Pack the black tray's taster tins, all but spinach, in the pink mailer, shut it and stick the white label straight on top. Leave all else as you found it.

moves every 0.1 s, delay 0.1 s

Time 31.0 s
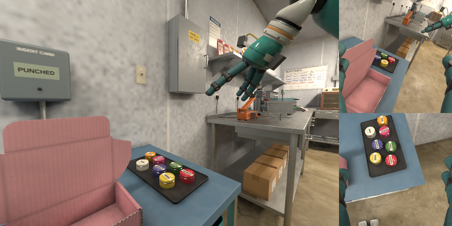C505 R542493348462573557585504553126t500425646i512574647m488574647e622495300 L437486271551507585584474452126t500575645i512426647m488426647e396515155 E458505

B501470501
B501473501
B500476501
B500480501
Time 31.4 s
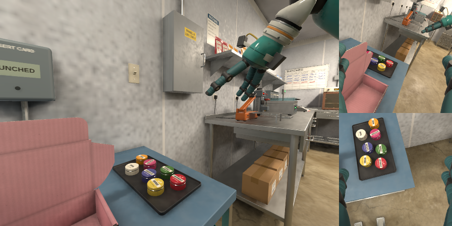C505 R542493348462573557585504553126t500425646i512574647m488574647e622495300 L437486271551508585584474452126t500575645i512426647m488426647e396515155 E458505

B500485501
B501490501
B501494500
hold
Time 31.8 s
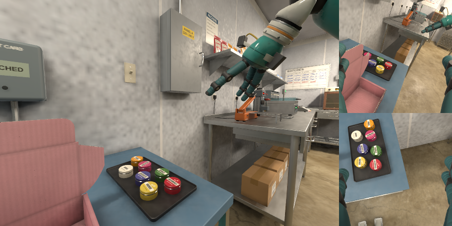C505 R542493348462573557585504553126t500425646i512574647m488574647e622495300 L437486271551507585584474452126t500575645i512426647m488426647e396514155 E458505

hold
hold
E507506
E529524
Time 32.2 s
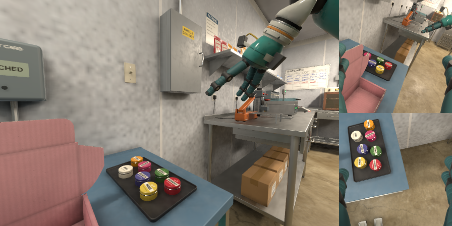C505 R543492348462573557585504552126t500425646i512574647m488574647e622495300 L437486271552507585584474451126t500575645i512426647m488426647e396514156 E459505

E558548
E581567
E585570
E567555
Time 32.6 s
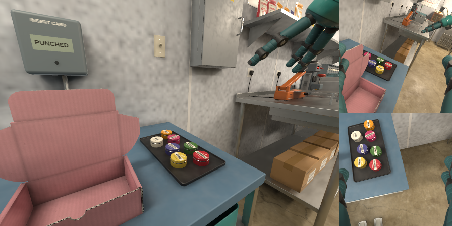C519 R575487330480573565597504526126t500425646i512574647m488574647e638490261 L452480287574507567566474430126t500575645i512426647m488426647e379509188 E475519

hold
hold
hold
hold
